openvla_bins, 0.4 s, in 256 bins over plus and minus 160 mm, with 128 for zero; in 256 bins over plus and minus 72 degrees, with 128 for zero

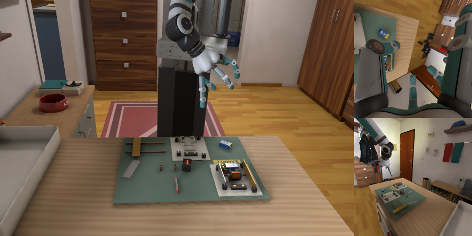R 170 -123 993, 65 65 39, 61 -15 -77, 84, tips 0 -56 147, 112 -36 130, 27 38 147, -27 38 147, -112 -36 130. Base. Camera 618, 4 -89 -46

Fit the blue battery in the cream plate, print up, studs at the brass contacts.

136 164 151 116 86 127 82 128 139 128 128 128 128 123 121 128 133 121 128 128 128 128 128 128 128
